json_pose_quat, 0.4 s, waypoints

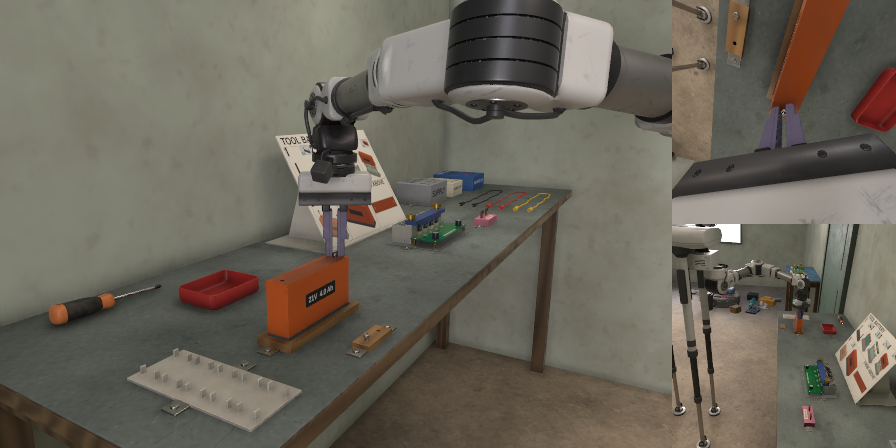R 744 93 107, 0 0 -100, 84 55 0, 8. Base. Camera 318 763 323, 52 -82 -22, -85 -53 -1
{"arm": {"position": [0.744, 0.093, 0.107], "rotation": [0.001, 0.477, 0.879, 0.001], "gripper": 0.008}, "base": [0.000, 0.000, 0.000]}

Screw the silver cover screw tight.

{"arm": {"position": [0.744, 0.094, 0.107], "rotation": [0.001, 0.730, 0.683, 0.001], "gripper": 0.000}}
